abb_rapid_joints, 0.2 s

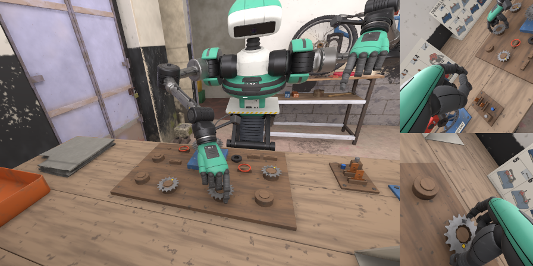R joints 102 28 -107 75 81 -39 26, 655 -55 44, 2 1 -100, 87 49 2, 48, tips 15 3 125, 15 90 125, 7 43 65, -10 40 58, -22 40 53. L joints 102 94 -61 127 103 -79 11, 395 300 281, 0 -1 -100, -91 42 0, 0, tips 33 -78 94, 29 -110 122, 6 -40 64, -10 -38 59, -22 -37 54. Torso joints 216. Base. Camera 1054 43 421, -85 -31 -43, -29 95 -10
T_ROB_R: MoveAbsJ [102.0,27.6,-107.5,75.2,80.7,-39.2,26.1], vmax, fine, tool0;
T_ROB_R: g_MoveTo 48.4;
T_ROB_R: Set_thumb [15.2,3.2,124.9];
T_ROB_R: Set_index [14.7,89.9,125.4];
T_ROB_R: Set_middle [6.6,43.3,65.1];
T_ROB_R: Set_ring [-9.8,40.1,58.1];
T_ROB_R: Set_little [-21.6,40.2,53.1];
T_ROB_L: MoveAbsJ [101.7,94.4,-60.5,127.1,103.5,-78.8,11.5], vmax, fine, tool0;
T_ROB_L: g_MoveTo 0.0;
T_ROB_L: Set_thumb [32.6,-78.2,94.3];
T_ROB_L: Set_index [28.6,-109.7,121.7];
T_ROB_L: Set_middle [5.7,-40.3,64.3];
T_ROB_L: Set_ring [-9.9,-37.9,58.6];
T_ROB_L: Set_little [-21.9,-37.0,54.3];
Set_torso [216.3];
Set_base [0.0,0.0,0.0];

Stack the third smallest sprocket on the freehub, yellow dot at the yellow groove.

T_ROB_R: MoveAbsJ [104.6,29.3,-107.5,78.6,79.7,-41.3,29.7], vmax, fine, tool0;
T_ROB_R: g_MoveTo 33.5;
T_ROB_R: Set_thumb [15.8,14.1,125.4];
T_ROB_R: Set_index [15.2,79.3,125.9];
T_ROB_R: Set_middle [6.6,43.2,64.2];
T_ROB_R: Set_ring [-9.9,40.6,56.9];
T_ROB_R: Set_little [-21.3,40.6,52.5];
T_ROB_L: MoveAbsJ [101.8,94.4,-60.5,127.1,103.5,-78.8,11.5], vmax, fine, tool0;
T_ROB_L: Set_index [28.8,-110.3,121.2];
T_ROB_L: Set_middle [5.7,-39.7,64.4];
T_ROB_L: Set_ring [-10.0,-37.4,59.2];
T_ROB_L: Set_little [-21.7,-37.1,54.3];
Set_base [-0.1,0.1,0.0];
